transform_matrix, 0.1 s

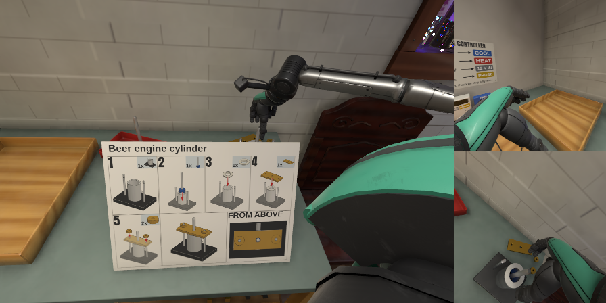R 444 -507 185, -4 1 -100, 84 -55 -4, 76, tips 15 1 124, 24 92 126, 6 92 126, -10 40 66, -21 39 60. L 485 249 204, 61 -41 -67, -78 -48 -41, 96, tips 15 12 123, 21 -106 124, 4 -106 125, -13 -107 122, -28 -104 102. Base. Head -41 37. Camera 107 -57 555, 54 -53 -66, -65 -75 6
right matrix: 0.546 0.837 -0.035 0.444 0.838 -0.546 0.014 -0.507 -0.008 -0.037 -0.999 0.185; gripper: 0.076; thumb: 0.015 0.001 0.124; index: 0.024 0.092 0.126; middle: 0.006 0.092 0.126; ring: -0.010 0.040 0.066; little: -0.021 0.039 0.060
left matrix: 0.151 -0.775 0.613 0.485 -0.775 -0.478 -0.414 0.249 0.614 -0.412 -0.673 0.204; gripper: 0.096; thumb: 0.015 0.012 0.123; index: 0.021 -0.106 0.124; middle: 0.004 -0.106 0.125; ring: -0.013 -0.107 0.122; little: -0.028 -0.104 0.102
base: 0.000 0.000 0.000
head: -0.717 0.644

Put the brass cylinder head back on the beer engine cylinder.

right matrix: 0.502 0.865 0.011 0.460 0.865 -0.502 -0.027 -0.518 -0.017 0.023 -1.000 0.215; thumb: 0.015 0.002 0.124; index: 0.024 0.093 0.126; little: -0.021 0.040 0.059
left matrix: 0.151 -0.775 0.613 0.485 -0.774 -0.478 -0.414 0.249 0.614 -0.412 -0.673 0.204
